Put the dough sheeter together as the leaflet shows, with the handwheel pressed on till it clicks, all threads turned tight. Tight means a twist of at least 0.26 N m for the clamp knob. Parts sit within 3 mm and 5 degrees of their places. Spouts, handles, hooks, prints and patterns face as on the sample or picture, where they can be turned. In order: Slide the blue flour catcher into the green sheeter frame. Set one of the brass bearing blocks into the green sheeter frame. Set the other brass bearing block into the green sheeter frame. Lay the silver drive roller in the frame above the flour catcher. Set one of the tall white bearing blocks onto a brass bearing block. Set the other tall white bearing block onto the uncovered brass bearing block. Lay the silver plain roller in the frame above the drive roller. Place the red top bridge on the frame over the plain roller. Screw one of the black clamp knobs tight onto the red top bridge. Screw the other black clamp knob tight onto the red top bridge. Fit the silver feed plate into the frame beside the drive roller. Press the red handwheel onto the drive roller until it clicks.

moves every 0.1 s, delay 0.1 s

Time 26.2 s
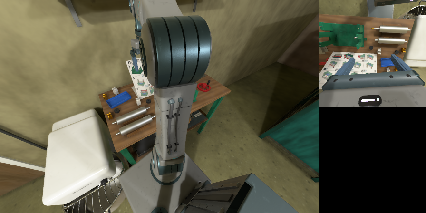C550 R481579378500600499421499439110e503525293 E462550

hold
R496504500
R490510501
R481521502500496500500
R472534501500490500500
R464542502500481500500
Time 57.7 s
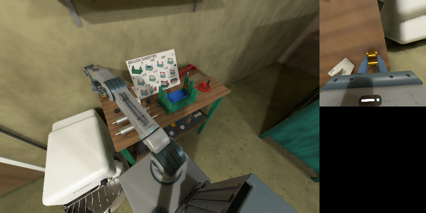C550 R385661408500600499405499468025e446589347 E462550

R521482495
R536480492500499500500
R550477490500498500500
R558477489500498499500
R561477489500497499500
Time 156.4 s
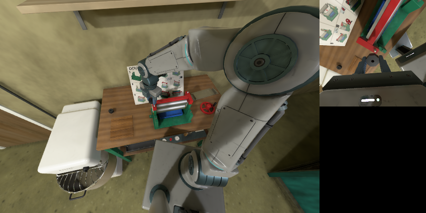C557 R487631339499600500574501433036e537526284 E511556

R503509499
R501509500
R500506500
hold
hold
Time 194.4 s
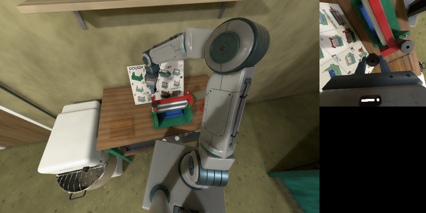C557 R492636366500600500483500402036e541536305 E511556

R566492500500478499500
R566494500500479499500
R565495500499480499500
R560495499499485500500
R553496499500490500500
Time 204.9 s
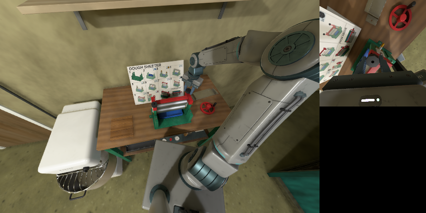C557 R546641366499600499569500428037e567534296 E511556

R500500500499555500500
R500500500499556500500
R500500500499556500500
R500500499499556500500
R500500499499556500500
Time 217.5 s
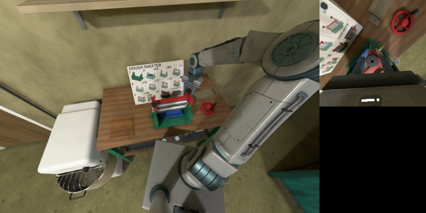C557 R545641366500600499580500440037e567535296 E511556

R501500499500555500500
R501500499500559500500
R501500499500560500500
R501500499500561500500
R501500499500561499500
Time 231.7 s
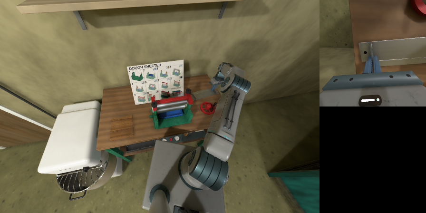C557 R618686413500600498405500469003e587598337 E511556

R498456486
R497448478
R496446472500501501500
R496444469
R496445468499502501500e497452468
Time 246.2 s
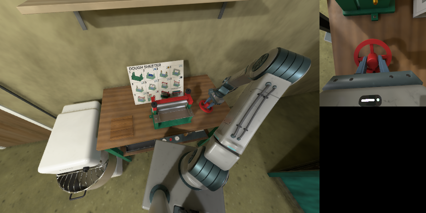C557 R588678364464593492478500598031e585556315 E511556

R483485500493501535500
R484487499493501535500
R484489499492501534500
R484492500492501534500
R484493500492502534500
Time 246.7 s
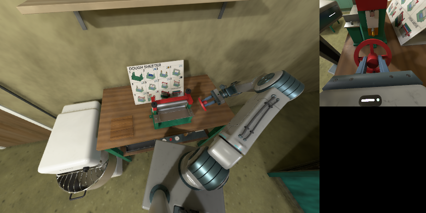C557 R580670364416552483480499598031e604576315 E511556

R485494500492501534500
R485495500493501532500
R482498499495501522500
R480500498498500511500
R482500497499500504500
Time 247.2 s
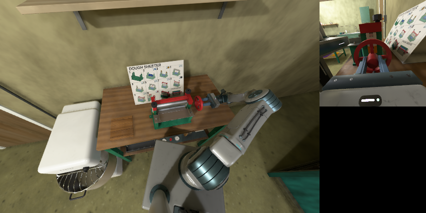C557 R571668364402501482482501598031e613602317 E511556

R486500497
R491500498500500500500
R494500499
hold
hold
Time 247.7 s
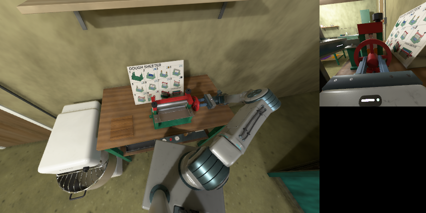C557 R565668363402499482482501598031e612602318 E511556

hold
R500499500
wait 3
R499500499
R498499498
R497499498500500501500
R496499498
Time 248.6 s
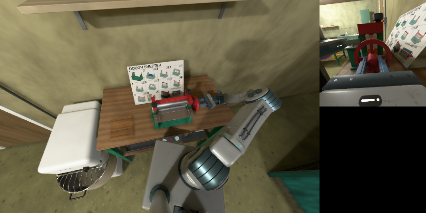C557 R565668363402499482482501598031e612601318 E511556

R495499497500501501500e503500497
R495498497e503499497
R495498497e502499498
R495499498
R495500498499500501500
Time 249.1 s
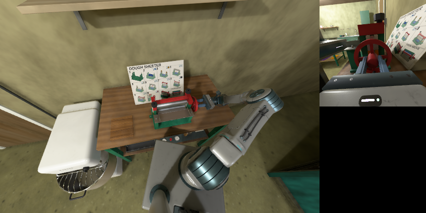C557 R562667362402498483483501599031e613600317 E511556

R494500498
R492500498500500500500
R490500498
R488500498
R485500498
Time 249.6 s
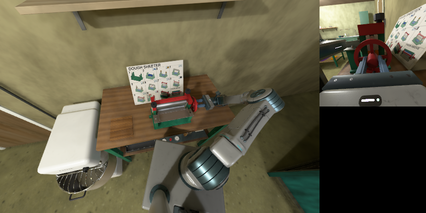C557 R561668361401497484484501599031e612600316 E511556

R483500497
R498499500500500500500 B500500500
R498499500500499500500
hold
R498500499
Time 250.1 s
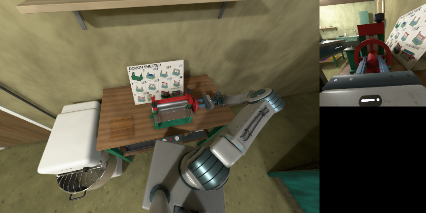C557 R562667362401497484484501599031e613600316 E511556

hold
hold
R500500499500499500500
R502500500
R504500501
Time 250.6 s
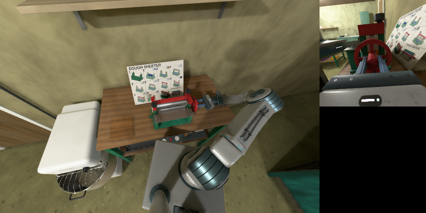C557 R562667361401497483483501599031e613600317 E511556

R505500500
hold
hold
R500500501500499500500
hold
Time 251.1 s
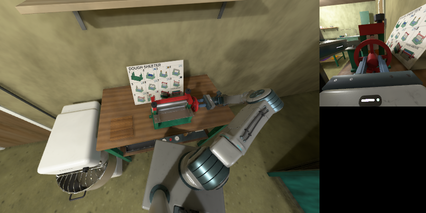C557 R563668362402497483483501598031e613601317 E511556

hold
R500499499
hold
hold
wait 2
R499500500500500499500
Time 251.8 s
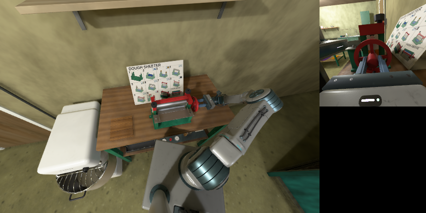C557 R563668362402498482482501598031e613601317 E511556

R497499499
R496498499
R495499499500500499500
R495499499
R495499498
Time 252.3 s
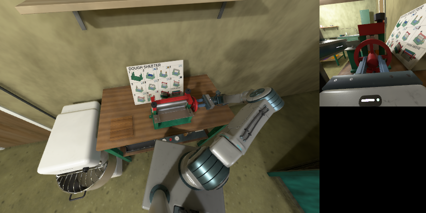C557 R562667361402499482482501598031e612599317 E511556

R493499498
R491499498
R488499498
R486499497
R484499497
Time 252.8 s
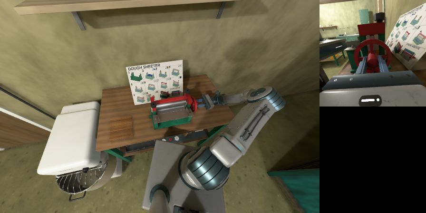C557 R560667361401500483483501599031e611598317 E511556

R498499499500500500500 B500500500
R498499500500499500500
hold
hold
R497500499
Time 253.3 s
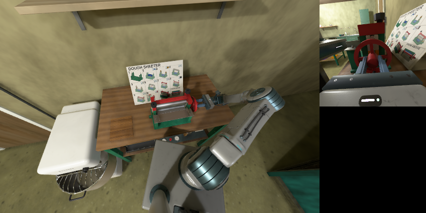C557 R561667361402500483483501598031e612598317 E511556

hold
hold
R498499500500499501500
hold
R498499500500499501500
R498499499500499501500
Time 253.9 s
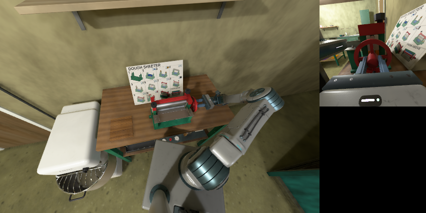C557 R561667361402499482482501598031e612599317 E511556

hold
R498500500
hold
hold
hold
R497499499
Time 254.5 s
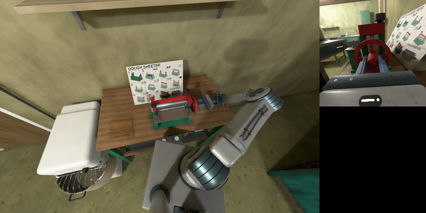C557 R561667361402498481481501598031e612599317 E511556

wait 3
R496499499
R496499500
R496500499
hold
R497500498
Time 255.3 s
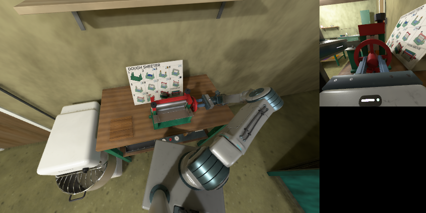C557 R561667361402498481481501598031e612599317 E511556

R497499498
R496498499500499500500
hold
R496498500
R496498501
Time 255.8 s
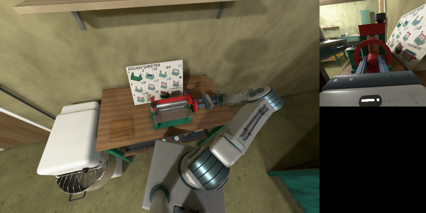C557 R561667361402499481481501598031e612599317 E511556

R496499502
hold
R496501500
R496502499
R496502499
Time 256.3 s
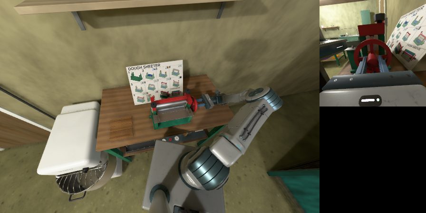C557 R561667362402499481481501598031e611599318 E511556

R496501498
R497501497
R497500497
R496500497
R496499497
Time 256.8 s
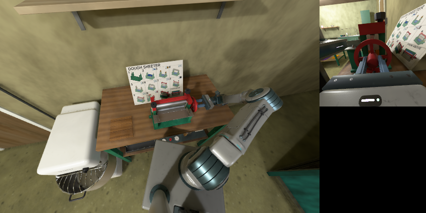C557 R561668361402498481481501598031e612600318 E511556

R497498497
R497497498
R496497499
R496497500
hold
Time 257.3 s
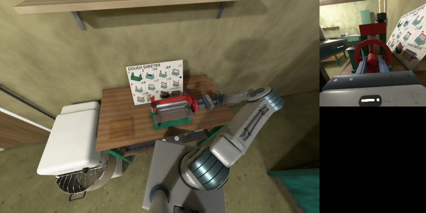C557 R561667360402499481481501598031e612599317 E511556

R496498501
R496498501
R496498501
R496498501
hold
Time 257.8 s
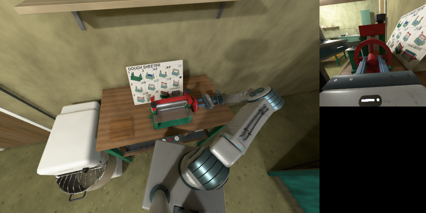C557 R561667361402499481481501598031e612599317 E511556

R496499502
R496500502
hold
R496501500
hold
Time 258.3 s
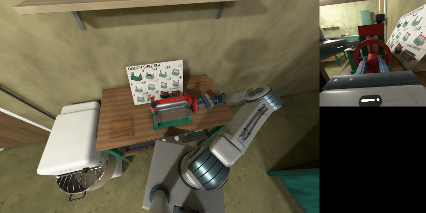C557 R561667362402499481481501598031e611599318 E511556

R496501499
R496502499
hold
R496501500
R496501499
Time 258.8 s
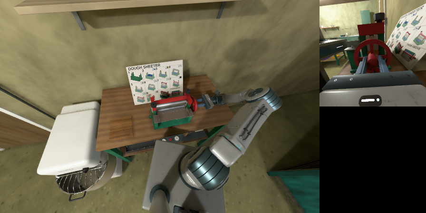C557 R561668362402498481481501598031e611600318 E511556

R496501498
R497501498
R497501497
R497502497
hold
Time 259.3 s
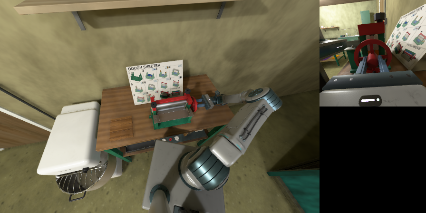C557 R561668361402498481481501598031e612600318 E511556

R496501497
R496499497
R497498498
R497498498
R496498498
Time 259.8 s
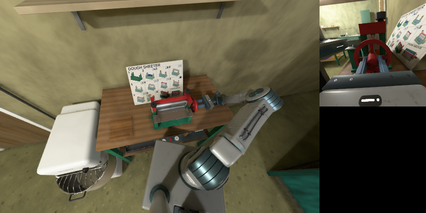C557 R561668361402499481481501598031e612600318 E511556

R496497498
hold
R497498499
R497498499
R496497499
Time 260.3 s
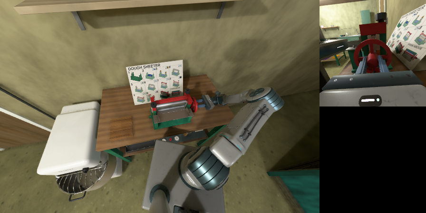C557 R561667360402499481481501598031e612599317 E511556

R496497500
hold
R496498500
R496497500
R496498501
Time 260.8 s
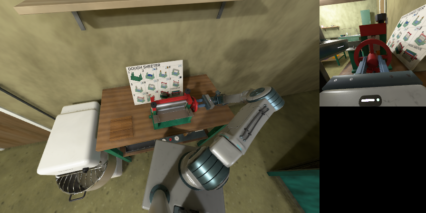C557 R561667360402499481481501598031e612598317 E511556

R496498501
R496499501
R496499502
hold
R496499501
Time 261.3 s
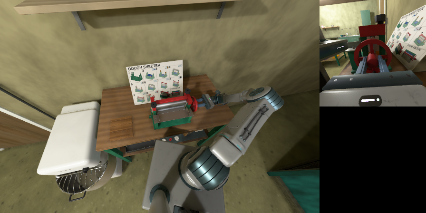C557 R561666361402499481481501598031e611598318 E511556

R495500501
hold
R496499501
R496500501
hold
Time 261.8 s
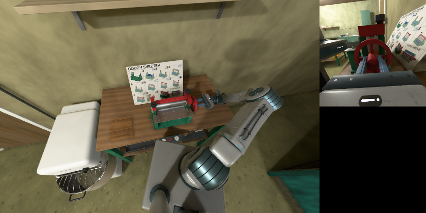C557 R561666362402499481481501598031e611599318 E511556

R496501501
hold
R496501499
R497500499
R499499501
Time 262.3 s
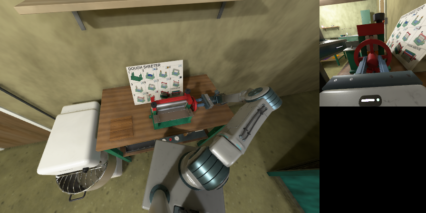C557 R560667362402499481481501598031e611599318 E511556

R499499501
R497499500
R496499499
R495499499
R494500499500500500500
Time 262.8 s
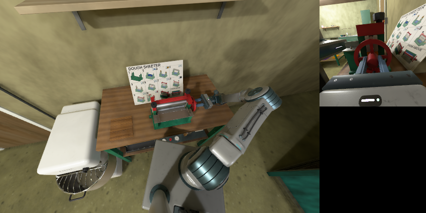C557 R559667362402499481481501598031e611599319 E511556

R494500499
R493500498
R493500498
R494499499
R493499499
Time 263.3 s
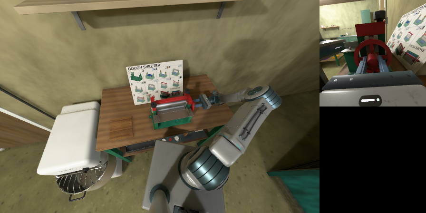C557 R556667361402499480480501598031e610598319 E511556

hold
R492499499500500500500
R492500499500499500500
R492500499500498500500
hold
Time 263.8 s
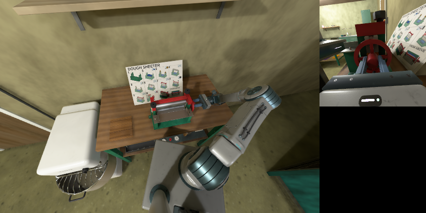C557 R555667361402499479479501598031e609598319 E511556

hold
R499499500500500500500 B500500500
hold
hold
hold
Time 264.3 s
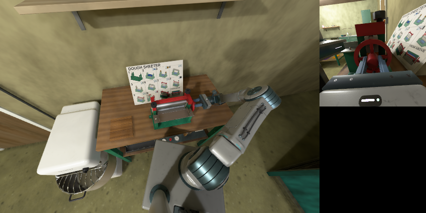C557 R556667362402499480480501598031e610598319 E511556

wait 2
R497499499
R495499499
R492499498
R490499498
R488499498
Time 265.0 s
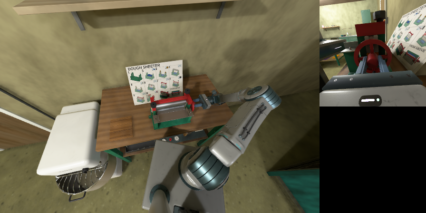C557 R555667361402499480480501598031e609598319 E511556

R487499498
R486499498
hold
R486499498
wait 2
R484499498
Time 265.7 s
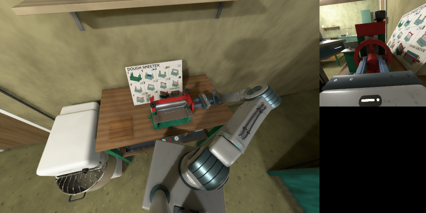C557 R555667361402499479479501598031e609598319 E511556

R482499497
R480500497
R477500496
R476499496
R475499496
R475500496
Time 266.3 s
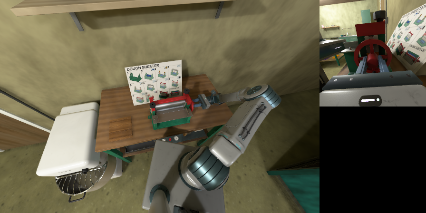C557 R554667361402499479479501598031e608598319 E511556

R475500496500500500500
hold
R475499496
R474499496
hold
R473500496
hold
R472500495
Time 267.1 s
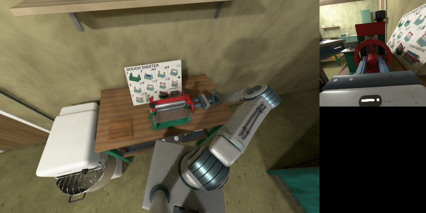C557 R553667361402499479479501598031e607598320 E511556

hold
hold
R474500496
R476500496
R480500497
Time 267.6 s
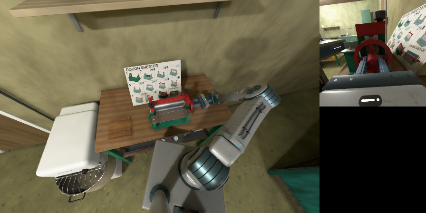C557 R551668361402499479479501598031e605598320 E511556

R484499498
R488499498
R493499498500501500500
R497499499
R500499500500501500500
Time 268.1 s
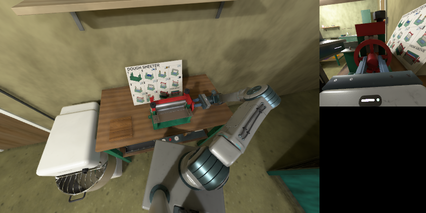C557 R555667361402499479479501598031e609598320 E511556

R502499500
R504499500500502500500
hold
R503500501
R502500501
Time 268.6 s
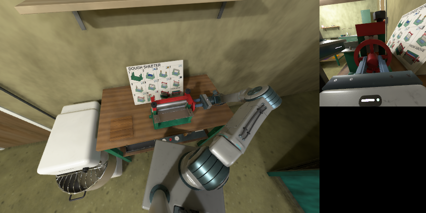C557 R557667361402499480480501598031e610598319 E511556

hold
R502500500500501500517
hold
hold
R500500500
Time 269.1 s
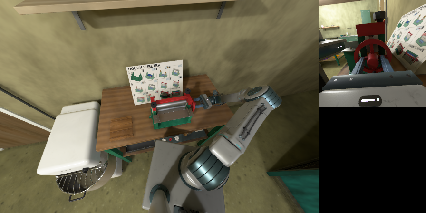C557 R557667362402499480480501598048e610598319 E511556

R498500500
hold
hold
hold
R504500501
R509500502
